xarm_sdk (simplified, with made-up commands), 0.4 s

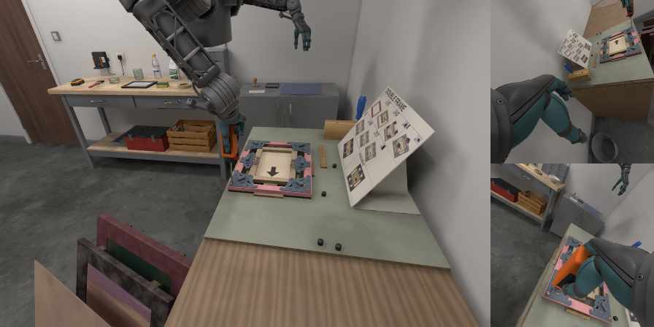R 197 -462 1031, -7 3 -100, 8 100 2, 36, tips 15 20 124, 24 71 125, 6 71 125, -10 44 56. L 379 400 1196, 1 0 -100, -57 82 -1, 80, tips 14 0 125, 23 -94 126, 6 -94 125, -10 -40 66. Base. Camera 409 -1156 1392, -20 83 -52, 98 21 -5
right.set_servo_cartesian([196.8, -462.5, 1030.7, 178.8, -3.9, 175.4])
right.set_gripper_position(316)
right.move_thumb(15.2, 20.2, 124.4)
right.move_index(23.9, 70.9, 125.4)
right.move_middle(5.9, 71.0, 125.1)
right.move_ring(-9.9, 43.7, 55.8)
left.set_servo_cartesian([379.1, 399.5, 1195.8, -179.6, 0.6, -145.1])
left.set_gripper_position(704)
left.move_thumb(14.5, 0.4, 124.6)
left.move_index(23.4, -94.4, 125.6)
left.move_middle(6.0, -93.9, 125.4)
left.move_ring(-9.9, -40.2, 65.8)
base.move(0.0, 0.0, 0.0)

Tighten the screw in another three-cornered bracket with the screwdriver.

right.set_servo_cartesian([196.1, -461.7, 1026.6, 178.8, -4.0, 174.9])
right.set_gripper_position(182)
right.move_thumb(18.1, 55.2, 113.4)
right.move_index(21.4, 52.5, 120.4)
right.move_middle(5.0, 54.2, 119.3)
right.move_ring(-9.8, 43.1, 55.8)
left.set_servo_cartesian([378.8, 400.1, 1195.9, -179.6, 0.6, -145.1])
left.set_gripper_position(705)
left.move_thumb(14.4, -0.4, 124.6)
left.move_index(23.4, -94.6, 125.6)
left.move_middle(6.0, -94.1, 125.4)
left.move_ring(-9.9, -40.1, 65.1)
